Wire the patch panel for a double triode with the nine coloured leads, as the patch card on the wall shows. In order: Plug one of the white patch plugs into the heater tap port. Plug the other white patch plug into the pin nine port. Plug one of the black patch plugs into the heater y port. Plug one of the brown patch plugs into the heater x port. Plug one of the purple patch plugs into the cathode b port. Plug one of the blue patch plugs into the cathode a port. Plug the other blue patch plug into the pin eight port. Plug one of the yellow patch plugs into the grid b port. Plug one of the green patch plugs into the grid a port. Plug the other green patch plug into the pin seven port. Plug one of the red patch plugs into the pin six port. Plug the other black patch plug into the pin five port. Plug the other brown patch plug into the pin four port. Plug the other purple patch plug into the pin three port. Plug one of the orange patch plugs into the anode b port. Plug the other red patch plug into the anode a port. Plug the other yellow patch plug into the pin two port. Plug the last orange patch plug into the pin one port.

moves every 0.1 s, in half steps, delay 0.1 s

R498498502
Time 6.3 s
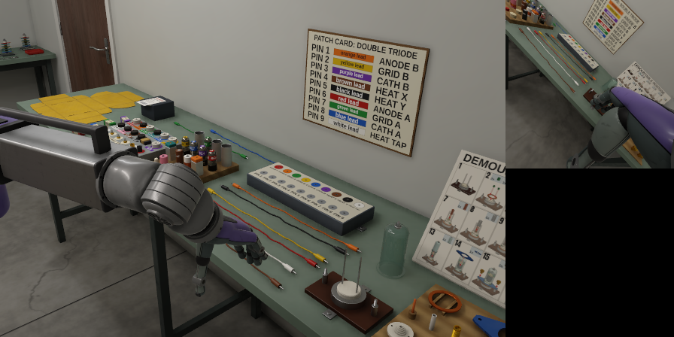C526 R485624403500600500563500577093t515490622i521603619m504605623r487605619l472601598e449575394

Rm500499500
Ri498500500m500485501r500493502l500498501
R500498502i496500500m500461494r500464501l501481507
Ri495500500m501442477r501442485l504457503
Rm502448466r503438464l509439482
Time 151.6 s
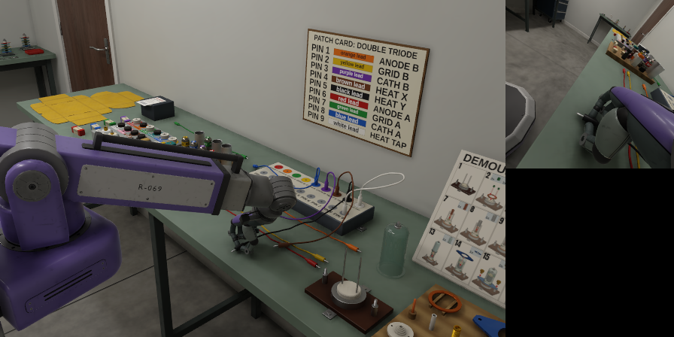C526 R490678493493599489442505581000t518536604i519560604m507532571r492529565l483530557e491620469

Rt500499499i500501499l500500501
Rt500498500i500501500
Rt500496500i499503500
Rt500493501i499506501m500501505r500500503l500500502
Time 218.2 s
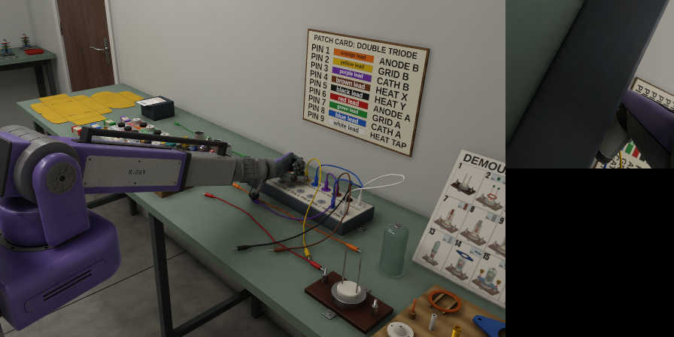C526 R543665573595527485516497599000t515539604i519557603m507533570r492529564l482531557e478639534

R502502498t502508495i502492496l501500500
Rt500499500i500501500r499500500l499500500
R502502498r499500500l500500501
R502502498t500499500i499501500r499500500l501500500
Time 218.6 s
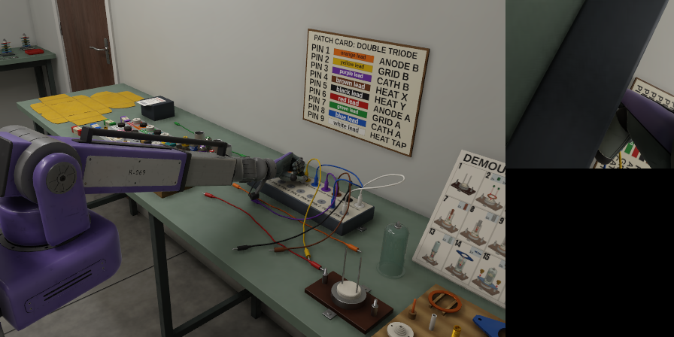C526 R543665573595527485516497599000t515538605i520558603m507533570r492529564l482531556e478639534

Ri499501500r501500500l501500500
Rt500497501i499503501
Rt501493500i499507502m500500504r500500503l500500502
Rt501490499i499509502m500500507r499501507l500500508
R502498498502500496500t502494499i499505501m499502512r499500506l500501510
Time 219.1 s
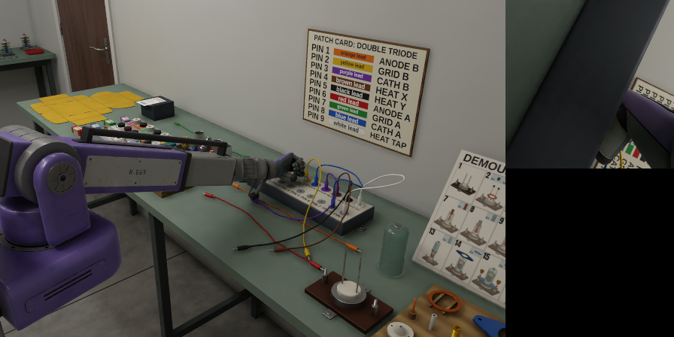C526 R543665573595527485516498599000t515534605i518562604m507533571r492529564l482531557e478639534

Rr500499506l500500505
R500496498t501501500i500499500m499503509r500500505l501500505
R490484500m500501503r500501504l501500505
R476466503502500498500m500501503r500501503l500501506
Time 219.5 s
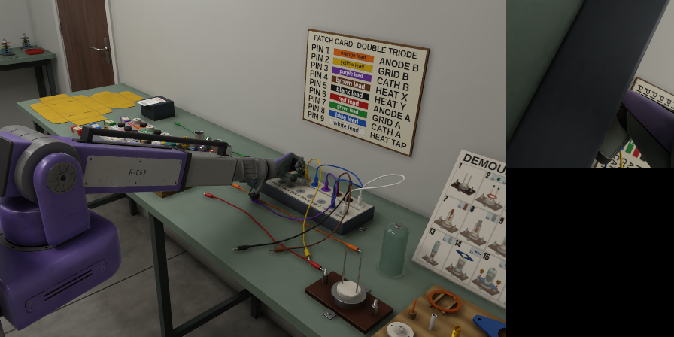C526 R543665572595527485517497599008t517528604i518567605m506534583r492529573l482531565e478639534

R454444511508498504500m500501502r500501502l500501502
R434430521514496510500r500501502l500501502
R417430528522494520500m500501502
R405438536527494531500
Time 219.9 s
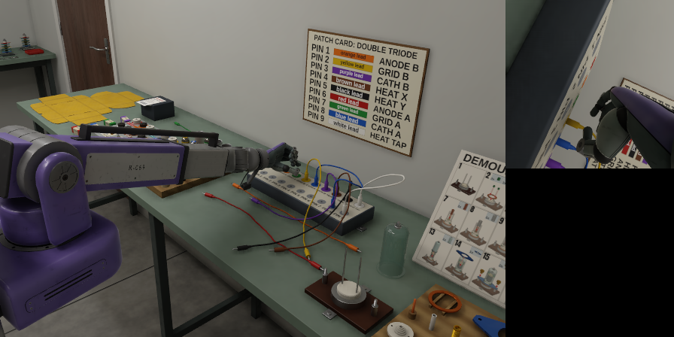C526 R535655575594531487515493599007t517529604i518567605m506536586r492530577l482532569e471630534

R399448540531496541500
R397456542531498547500
R397460540531502553500
R397464538529506555500
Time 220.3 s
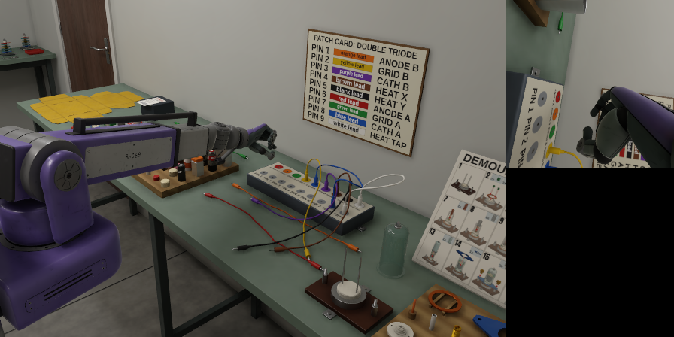C526 R514646583583555498517478596007t517529604i518567605m506536587r492531578l482532570e458615535

R395468536527510559500
R395470532525512561500
R395472528523516561500
R393472524521518560500
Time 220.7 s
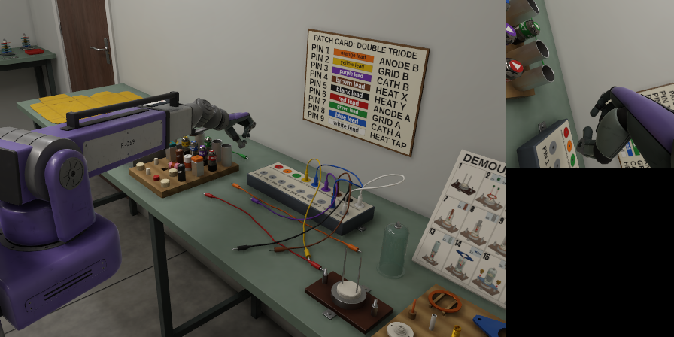C526 R492640591556583507533470589007t517529604i518567605m506536587r492531578l482532570e448602538

R392474520515522560500
R392476516511524558500
R392480514507524554500
R390484514503524550500
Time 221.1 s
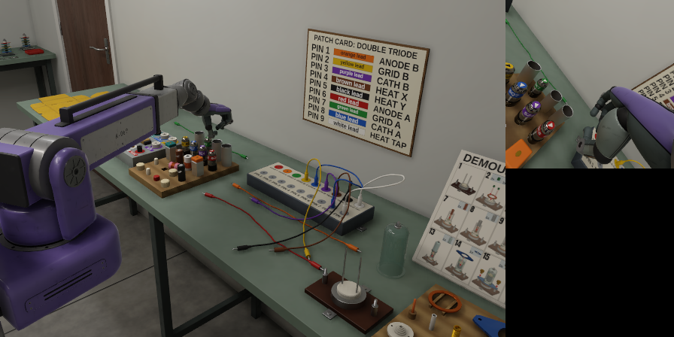C526 R469636596520597512557479580007t517529604i518567605m506536587r492531578l482532570e438591542

R390492512497522544500
R390502512493520540500
R402526510489516534500
R420548510487512526500
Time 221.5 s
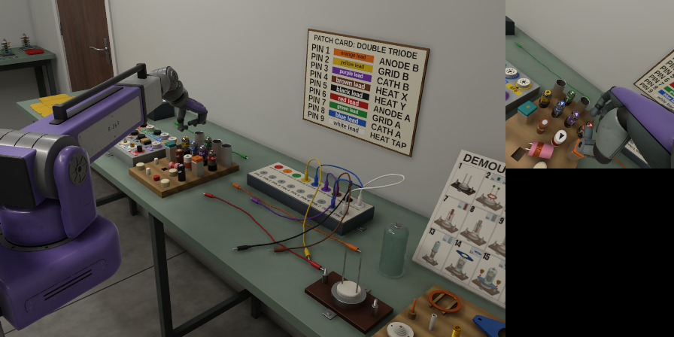C526 R445634599491599511572499570007t517529604i518567605m506536587r492531578l482532570e427585547

R454556505490508516500
R482552502494504508500
R500530498
R502512496
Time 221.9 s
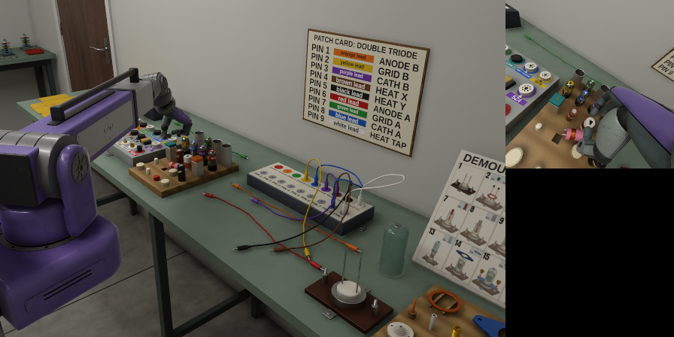C526 R433644600479598505575513565007t517529604i518567605m506536587r492531578l482532570e421591552

hold
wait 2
Rt500499501i499501502
Rt501494506i498509509
Rt501481515i497523514
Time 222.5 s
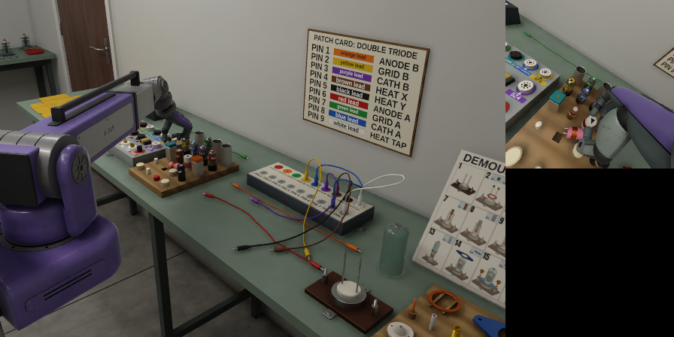C526 R433646600478598505575514565007t517529604i518567605m506536587r492531578l482532570e421592552

Rt501469517i498530512
Rt499469511i500525505
Rt497478504i501516499
hold
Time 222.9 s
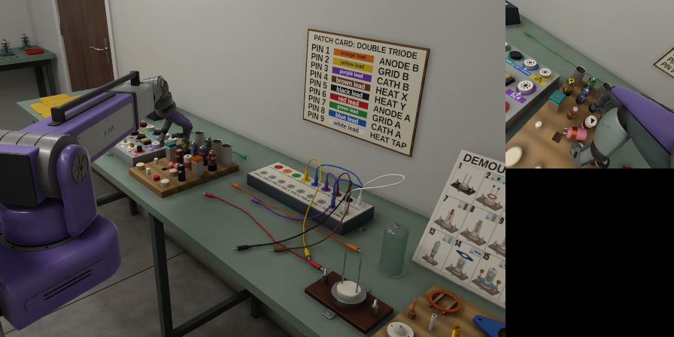C526 R433646600479598505575513565050t518501622i515596620m506536587r492531578l482532570e421592552

hold
hold
R498506498502498490500t500503500i500497501
R496512498506498478500t500507500i500493502
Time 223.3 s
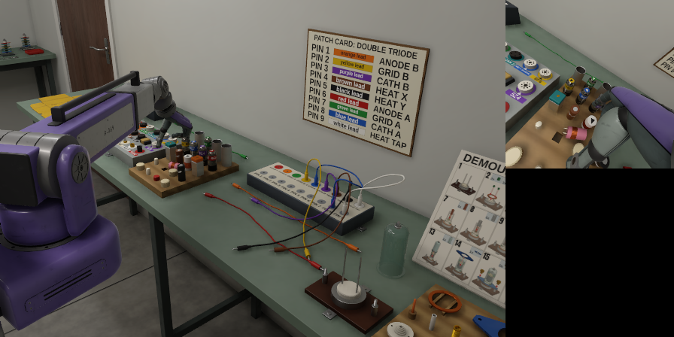C526 R433646600479598505575513565064t515490622i516603619m506536587r492531578l482532570e421592552

R492518498509496472500t500510500i500491503
R492518498509496472500t499510499i499490502
R494518498511496470500t499510500i499492502
R492518500511496470500t500511500i500491502
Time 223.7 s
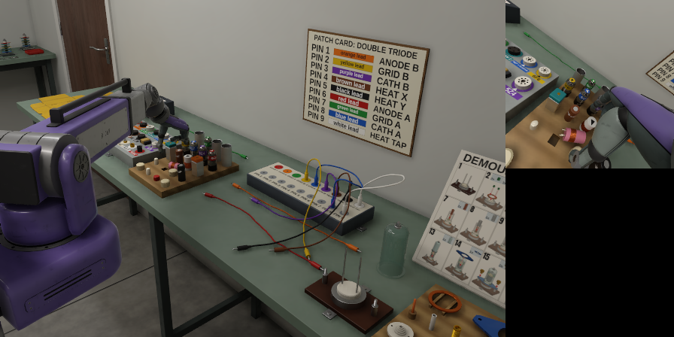C526 R432649600495599509575498567050t515500622i515594621m506536587r492531578l482532570e414598549

R492518498511496472500t500511500i500493501
R492518498509496474500i500491501
R496510498504498482500t500506500i500491501
R498504498502498492500t500504500
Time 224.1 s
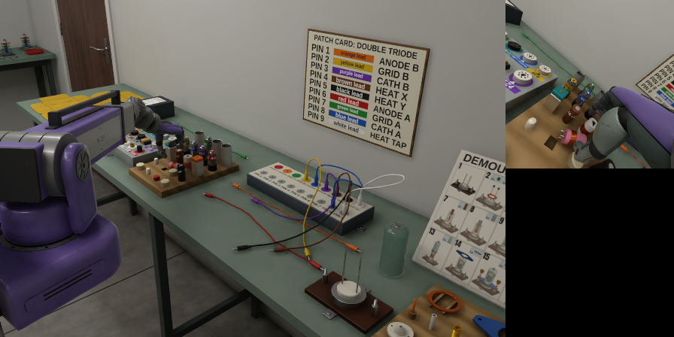C526 R432653600514598516570479568033t515512622i515584623m506536587r492531578l482532570e406606546

R502498498t500504500i500495500
Rt500505500i500494500
Rt500498500i500505500
Rt501517497i501485498m500499498r500500498l501500499
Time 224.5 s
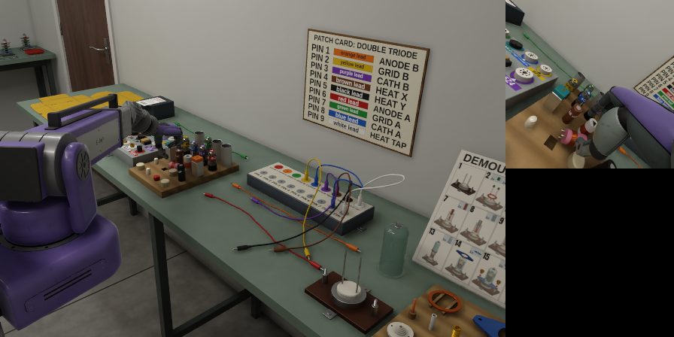C526 R431654600518597517569476568024t515518622i515576623m506536587r492531578l482532570e405607545

Rt500497500i500497500m500501500r499500500l500501501
Rt500499500
Rt499497501m500501501r500500501
Rt500502500
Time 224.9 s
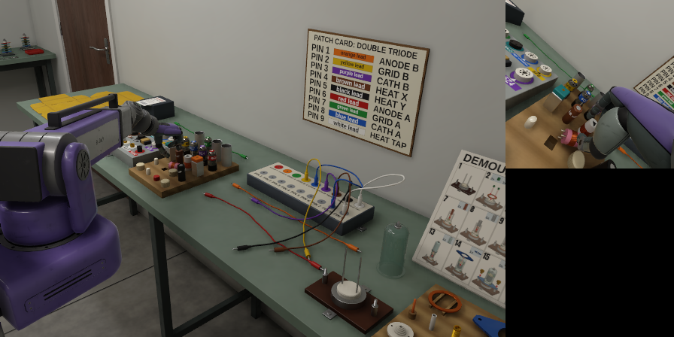C526 R431654601517597517569476568018t515520622i515571623m506537586r491531578l481532570e405607545

Rl501500500
Rt500501500
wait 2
R500504500
R500512500
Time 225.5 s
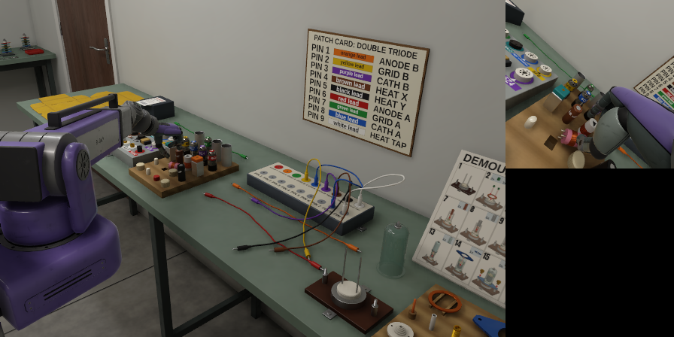C526 R431654601517597517569476568018t515522622i515573623m506537587r492531579l482532570e405607545

R500520500
R502526498
R502528498
R500528498
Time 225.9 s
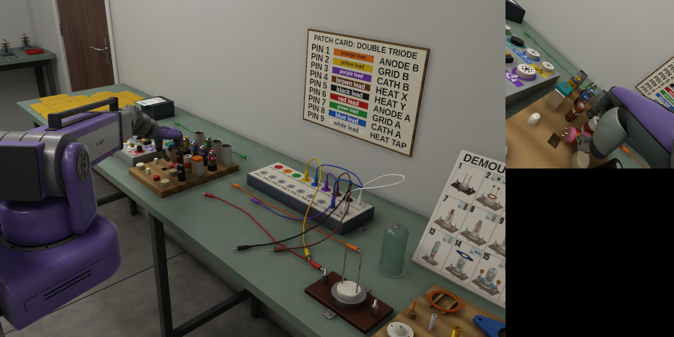C526 R431658601517597517569476568018t515522622i515573623m506537587r492531579l482532570e405611546

R500526498
R500524498
R502518498
R500516498
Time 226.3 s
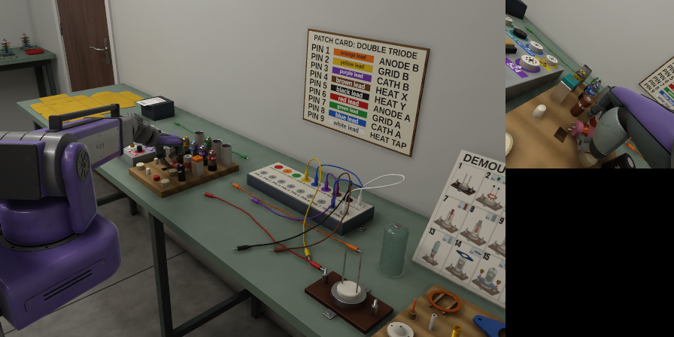C526 R431664601517597517569476568018t515522622i515573623m506537587r492531579l482532570e405615546

R500512498
R500508498
R502504498
hold
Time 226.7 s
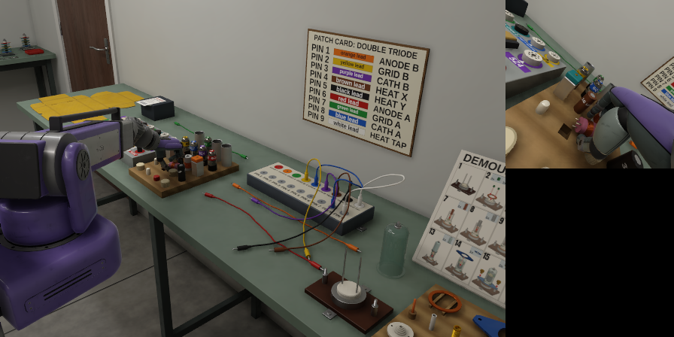C526 R431666601517597517569476568018t515522622i515573623m506537587r492531579l482532570e405618546

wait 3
Rt500502500i500498500
Rt500501500i500499500
Rt500500501i500498500
Rt500503500i500492499
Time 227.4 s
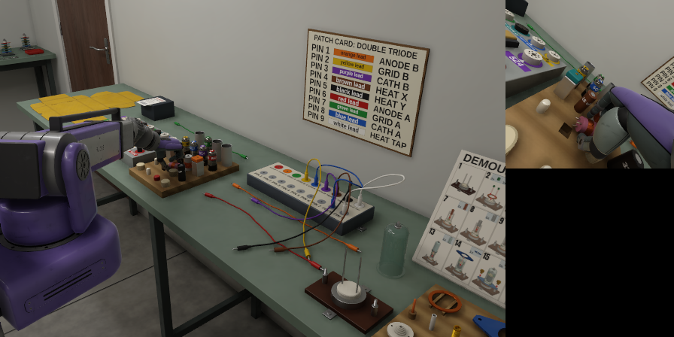C526 R431667601517597517569476568016t515523622i515572623m506537587r492531579l482532570e405618546

Rt500504500i500491499
Rt500505500
Rt500501500i500501500
Rt500505499i500497500m500499499r500500498l500500499
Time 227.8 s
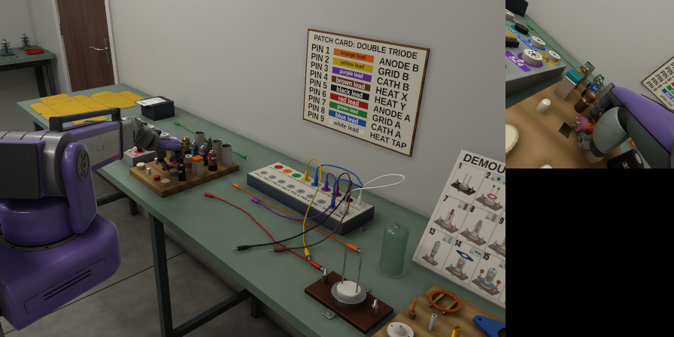C526 R431667601517597517569476568011t515525622i515566623m506537587r492531579l482532570e405618546

Rt500509497i501492498m500498496r500499496l501499496
R500498498t501510497i502490498
Rt501510497i502489498m500498496r500499496l502499496
Rm500498496r500499496l502500496
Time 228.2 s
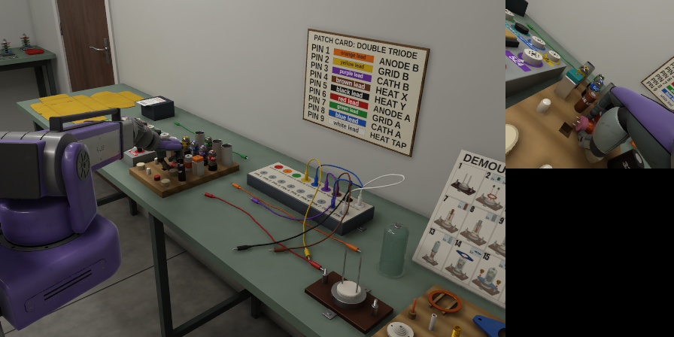C526 R431667601517597517569476568008t515527622i516566622m506535584r492530575l482531567e405618546

Rm500498496r500499496
Rm500499496r500499496l501499496
Rm500499496r500499496l500499496
Rm500499496r500499496
Rm500499496r500499496l500500497
R502494498m500499496r500499496
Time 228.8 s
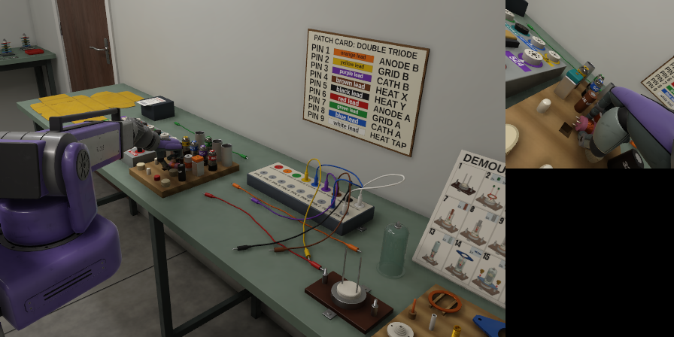C526 R431667601517597517569476568007t515527622i516565623m506533577r492529570l483530560e405618546

R502490498m500499496r500500496l500501498
R500486498
R500480498m500500497r500500497
R498474496
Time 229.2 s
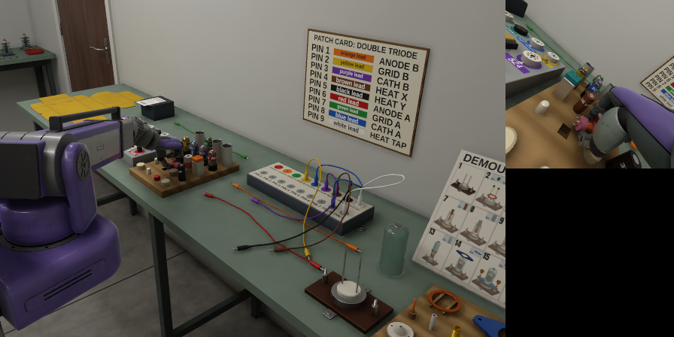C526 R431665601517597517569476568006t516527622i516565623m507532573r492528566l483531557e405617546

R498468494
R496462494
R494460494
R492460492
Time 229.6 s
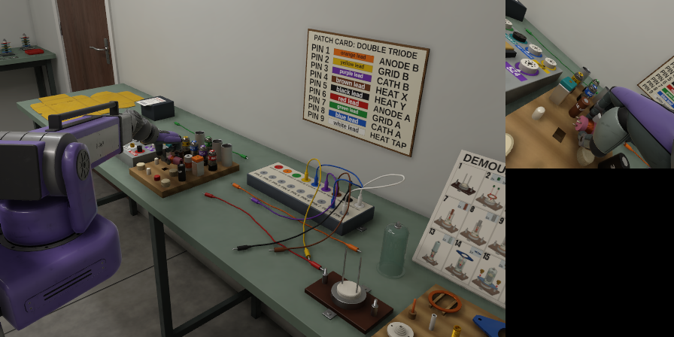C526 R431659600517597517569476568006t516527622i516565623m507532571r492528565l483531557e405612545

R494460492
R496464494
R496472494
R498484496
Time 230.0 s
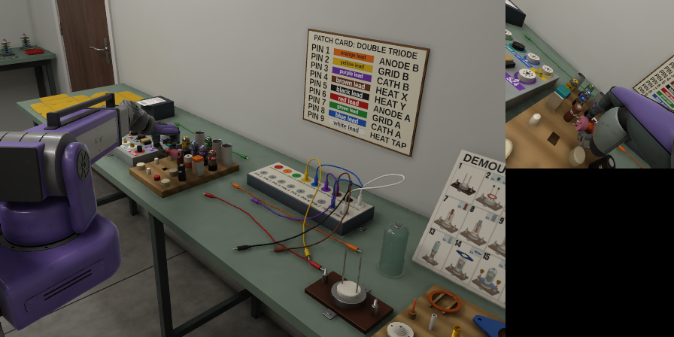C526 R430652599517597517569476568006t516527622i516565623m507532571r492528565l483531557e404606544

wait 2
R500498498
hold
R506490492500502500500
R518476482500504500500
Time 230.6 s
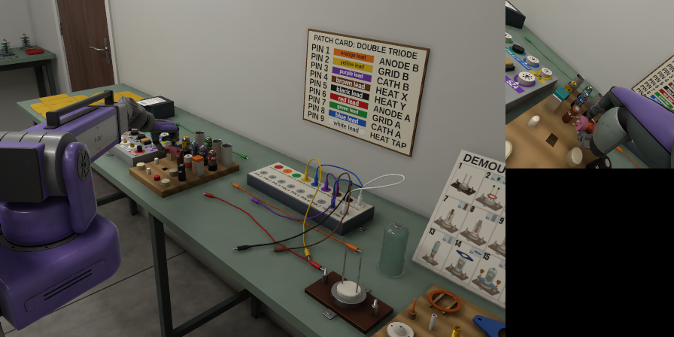C526 R429650599517597517569476568006t516527622i516565623m507532571r492528565l483531557e403604544

R539468471500508500500
R559468461500512500500
R575478458500516500500
R581488460500518500500
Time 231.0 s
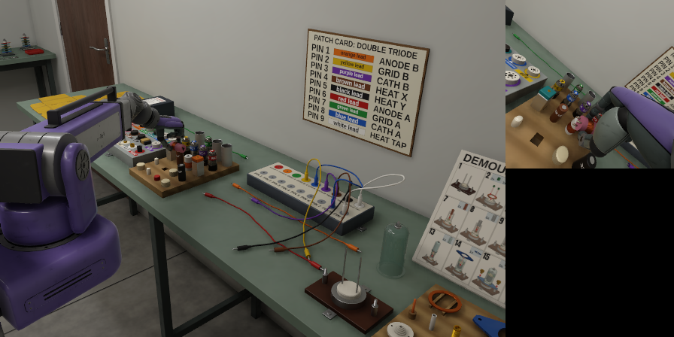C526 R436645594518597516572476565006t516527622i516565623m507532571r492528565l483531557e408600540

R583494462500518500500
R585498462500520500500
R583508462500518500500
R579524462500516498500
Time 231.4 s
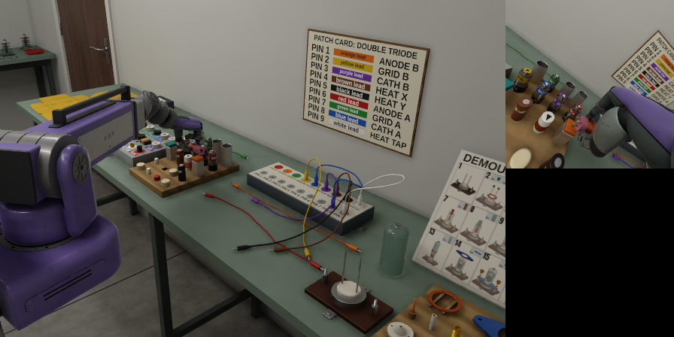C526 R453644586519597514580476555006t516527622i516565623m507532571r492528565l483531557e419599536

R565544467500512498500
R545566475
R526578483
R512582486
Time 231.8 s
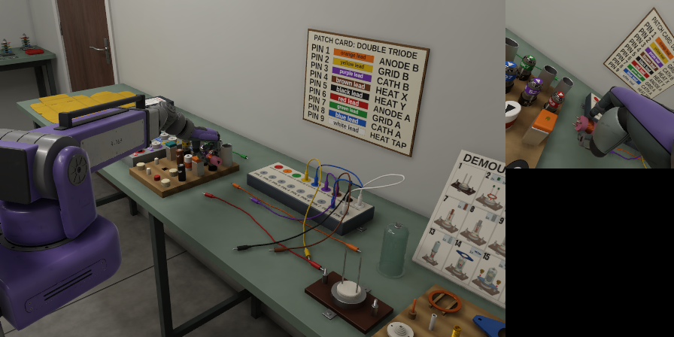C526 R466653580521597512584476548006t516527622i516565623m507532571r492528565l483531557e428606533

R506572492
R502556496
R502538496
R500524496
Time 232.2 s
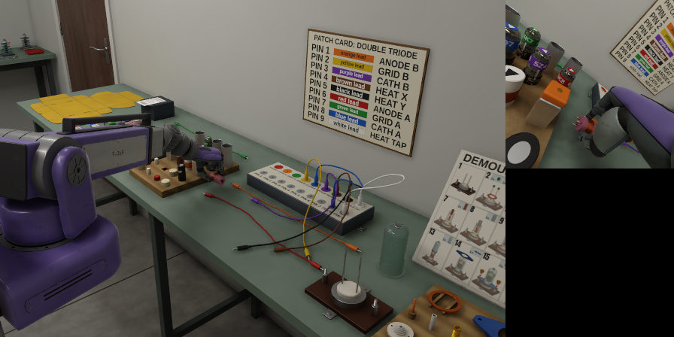C526 R468667579521597512584476548006t516527622i516565623m507532571r492528565l483531557e429618533

R500512498
R500508498
R500504498
hold
